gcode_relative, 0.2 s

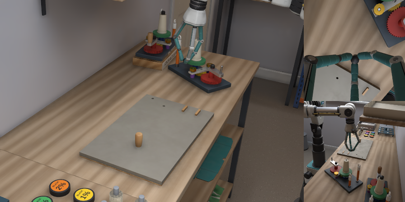R 567 -435 145, 12 1 -99, -99 0 -12, 12, tips 0 -11 199, 11 7 199, -11 7 199. Base. Camera 60 949 746, 37 -80 -47, -89 -44 6

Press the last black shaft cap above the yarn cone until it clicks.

G91 G1 X4.9 Y-41.9 Z16.7 A0.0 B0.0 C0.0 S0.0
